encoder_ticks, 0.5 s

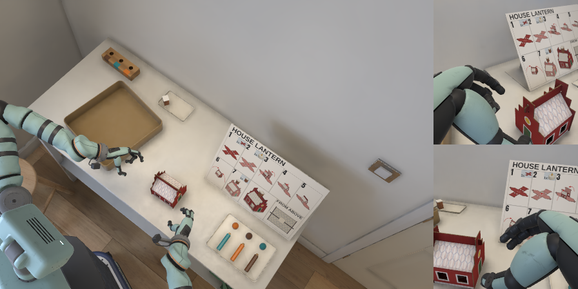R joints 95 74 -75 122 74 -37 101, 525 -57 192, -4 67 -74, 98 16 9, 46, tips 13 10 104, 18 68 105, 3 69 105. L joints 89 100 -74 138 63 -40 121, 488 182 191, 17 -65 -74, -98 -17 -8, 43, tips 13 -2 99, 13 -78 101, 5 -36 69. Torso joints 164. Base. Camera 369 -371 1549, 28 31 -91, 83 -55 7
3129,2894,1196,3435,2890,1624,3200,46,13,10,104,18,68,105,3,69,105,3065,3184,1204,3623,2762,1597,3421,43,13,-2,99,13,-78,101,5,-36,69,164,0,0,2048

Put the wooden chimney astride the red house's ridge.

3129,2894,1196,3435,2890,1624,3200,46,13,10,104,18,69,105,3,69,105,3065,3184,1203,3623,2762,1597,3421,81,13,10,104,17,-89,104,3,-88,105,164,0,0,2048
